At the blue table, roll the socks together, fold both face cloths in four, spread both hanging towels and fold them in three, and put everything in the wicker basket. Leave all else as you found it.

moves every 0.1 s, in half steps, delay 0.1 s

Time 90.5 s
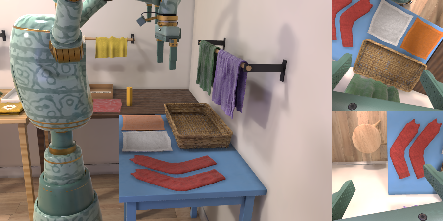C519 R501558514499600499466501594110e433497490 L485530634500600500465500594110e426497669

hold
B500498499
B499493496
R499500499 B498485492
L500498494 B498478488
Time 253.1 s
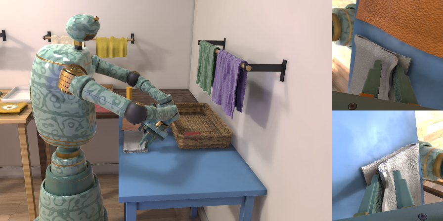C519 R476679609439578490422438488020e472615556 L471680660439579491578561512020e455618714

hold
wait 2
R501502501502500487500 L501500501502500487500
R504502502504500475500 L504502502504500475500
R504502502505500469500 L506502500505500469500
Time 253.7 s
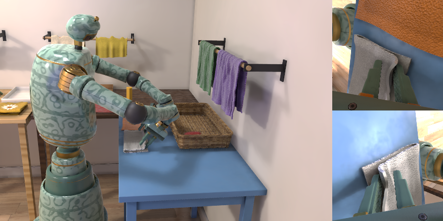C519 R477680609441580491421440488020e472615555 L471680660442581491580559512020e455618715

R506504500505500469500 L506504500505500469500e491504529
R507504499505500469500 L507504502505500469500
R507504502505500469500 L507504502503500470500
R507502502505500469500 L508502501503500468500
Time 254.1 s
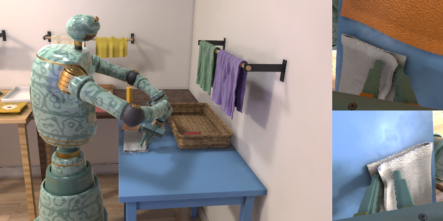C519 R478680609463593494408463485020e469616547 L473681660464593495592536514020e453618723

R506502500503500470500 L507502502503500470500
R511502501503500476500 L510502502503500476500
R515502502504502483500 L515502502502500485500
R521504503502500487500 L521504503502500487500
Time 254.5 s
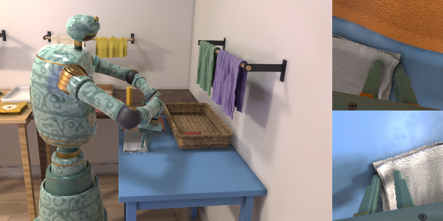C519 R480681610482598497403482485020e466617544 L475682661483598497597518515020e452618725

R524504503502500487500 L524504503502500487500
R522502504502500487500 L522502504502500487500
R521500503502500487500 L521498503502500487500
R515490502502500490500 L515490502502500490500
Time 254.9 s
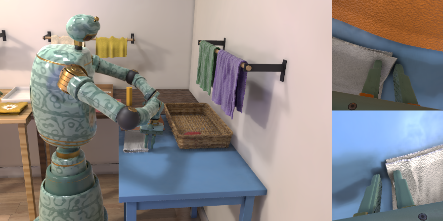C519 R485682611491600499402491485020e466617544 L480682661491600499598509515020e452618725

R513478502502500493500 L511480501500500494500
R510464502500500494500 L510466502500500494500
R507454502499500496500 L508454503500500494500
R506448500499500496500 L505448503500500494500
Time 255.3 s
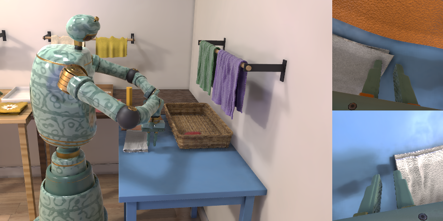C519 R488677611496600499401496485020e467614543 L483677662496600500599504515020e453614726

R506450500502500496500 L506448500
R503458500502500496500 L503458500502500496500
R503470500502500496500 L503472500502500496500
R500486500 L501486501
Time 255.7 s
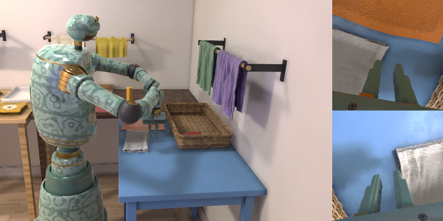C519 R489667611499600500401499485020e468609542 L484668662500600500599500515020e454608727

L500494500
L500498500
R500498500
R499498501500502500500
R497498505499516499500 L497498505
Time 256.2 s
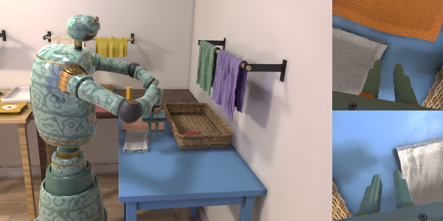C519 R489666611500600500401500485020e468608542 L484667662500600500599500515020e455607727

R494500511499530499503 L491498511
R490500519499536499500 L486498520
R487500528499538499500 L480498529500500500503
R481500536499538499500 L474496539
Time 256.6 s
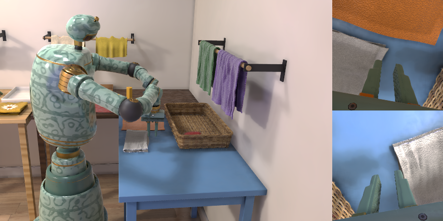C519 R488666614501600499400501505023e470607545 L482666665500600500599500515020e453607732

R477498544499538499503 L469496546
R476498548499538499500 L466496555
R473500554499538499500 L461496559e461502561
R470502556499538499500 L458494564
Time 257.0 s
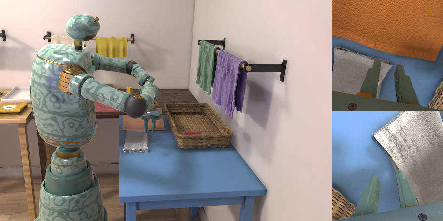C519 R484666622502600498404502529026e473606551 L477666673501600500599499515023e449606740

R469500559499538499500 L456494568
R468500560499540499500e517498562 L453494571
R469500559499538499504 L452496572
R469500559499538499500 L452494572
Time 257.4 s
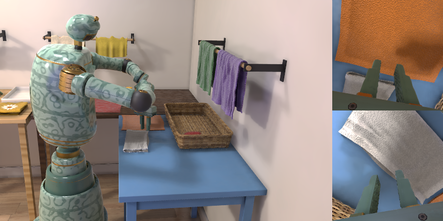C519 R477667636503600496419504558028e478605567 L466665689501600500599499515023e435605757

R472500556500538497500 L452494572500500500503
R473502554501538499500 L453494571
R475502547500538500503 L456496568
R478500538499538499500 L459496566
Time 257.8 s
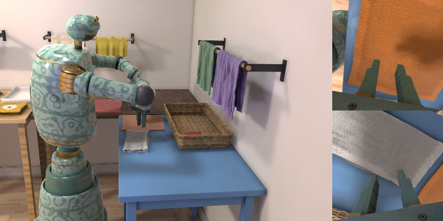C519 R472667646503600495435506576030e480603577 L457664703501600500599499515026e422604766

R481502533499538499500 L461496561
R484506530499532499500 L463494554
R484510527499528499500 L466496549
R487516525499526499500e495510531 L472496541
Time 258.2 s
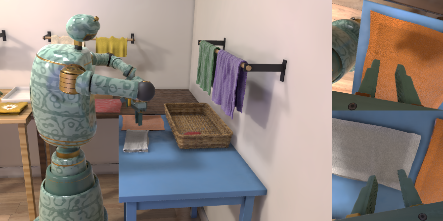C519 R468668655503600493459508591033e479600589 L448663717501600500599499515026e403600775

R487520522499526499500 L478496533501500501503
R488524519497526500500 L484498525
R491522516497526500500 L491498516
R492516512500528500500
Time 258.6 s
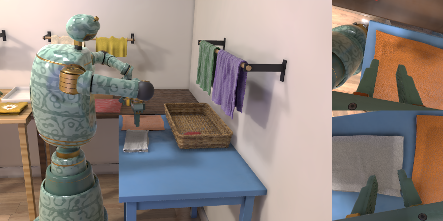C519 R465673659502600490478510597033e478602595 L444662723500600500599500515029e395598777

R494510508500526500500
R497506503499516499500
hold
R500500500500500500500
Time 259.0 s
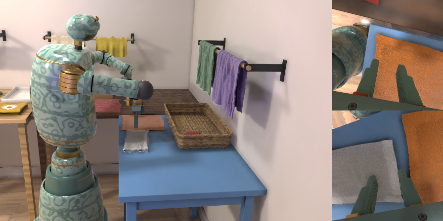C519 R464675661501599490492510599033e478603597 L444662724500600500599500515029e395598777

R500498500
hold
hold
hold
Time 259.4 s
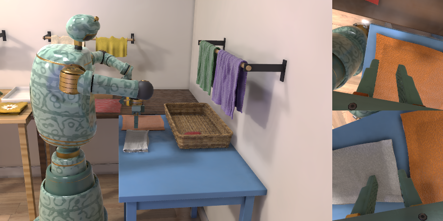C519 R464675661501599490493510599033e478602597 L444662724500600500599500515029e395598777

R500508500
R503518500
R507528502
R510534502
R508530501
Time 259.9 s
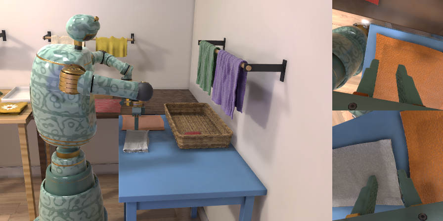C519 R465678661501599489492511599033e477605598 L444662724500600500599500515029e395598777

R504522499
R503512500
hold
hold
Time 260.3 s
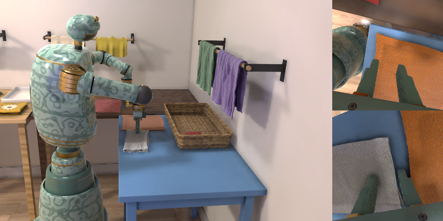C519 R466683661501599489492511599033e476608598 L444662724500600500599500515029e395598777

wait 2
R499502499
R499504499
hold
R499502499500500500494
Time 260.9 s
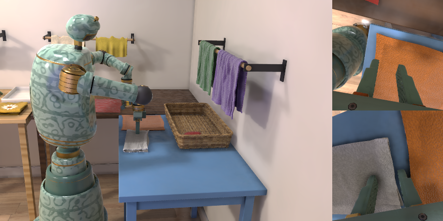C519 R466684661501599489492511599033e476609598 L444662724500600500599500515029e395598777

R500502497
R500502494500500500492
R499502493
R499504493500500500494
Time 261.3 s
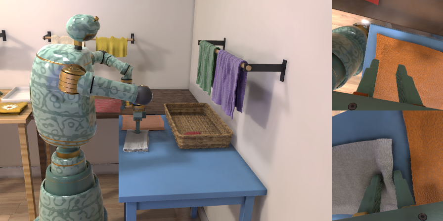C519 R466684660501599489492511599021e477609597 L444662724500600500599500515029e395598777

R499504493
R501504492500500500493
R501502492
R501504492500500500495
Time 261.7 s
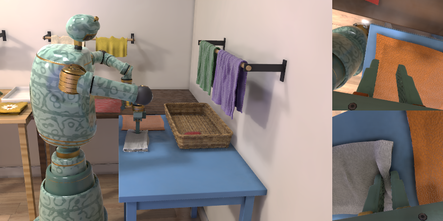C519 R466683659501599490492511599012e477608596 L444662724500600500599500515029e395598777

R499504493
R499504493
R499504493
R499502493
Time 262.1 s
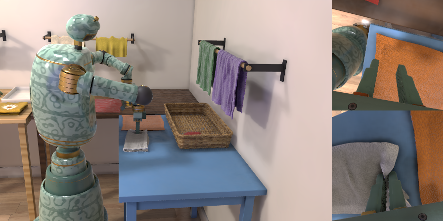C519 R467683658501599490493510599006e477608595 L444662724500600500599500515029e395598777

hold
hold
R499504499
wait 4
R500492497506500500500
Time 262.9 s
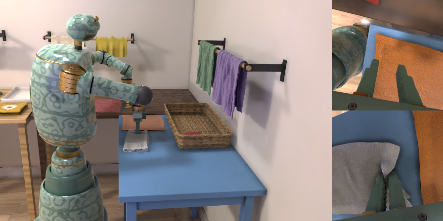C519 R467683658501599490493511599006e477608595 L444662724500600500599500515029e395598777

R500484494511500501500
R499472490514500501500
R499460487513498502500
R501456486511498501500
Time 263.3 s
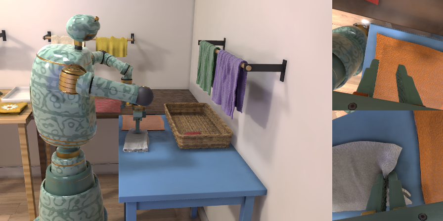C519 R467679656500600497493503600006e478607589 L444662724500600500599500515029e395598777

R500458482513500502500
R502464475517500501500
R502468466520500501500
R501470459520500501500
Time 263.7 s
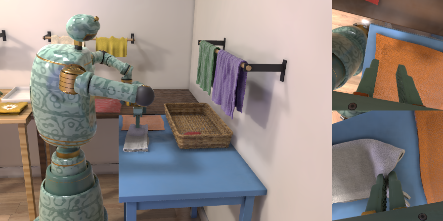C519 R467671652500600508492492599006e479604579 L444662724500600500599500515029e395598777

R502472451520500501500
R502474448523500501500
R502478451523500501500
R502482463521500503500
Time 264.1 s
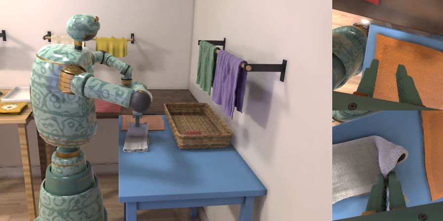C519 R467665641498597526492474596006e475605554 L444662724500600500599500515029e395598777

R501488477518500503500
R501494489511500501500
hold
hold
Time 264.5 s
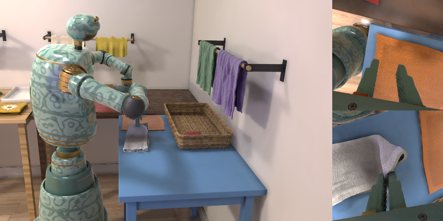C519 R468663637498594534492466594006e471606546 L444662724500600500599500515029e395598777

hold
hold
hold
hold
